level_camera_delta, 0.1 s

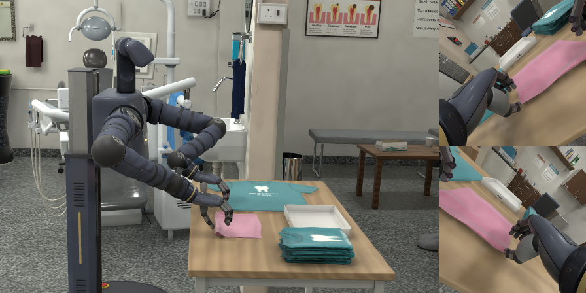R 20 657 1835, 34 94 5, 93 -34 16, 33, tips 15 23 124, 21 71 126, 4 71 125, -13 72 121, -28 74 109. L 14 657 2060, 33 94 -4, -93 34 12, 34, tips 15 -22 124, 21 -71 125, 4 -71 125, -13 -71 122, -28 -73 110. Base. Camera 705, 1 21 98, 100 -3 0

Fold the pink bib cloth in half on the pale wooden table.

R507486499498491508499t500500500i500500500m500500501r500500500l500500500 L503485500501510507501t500500500i500500500m500500500r500499500l500500500
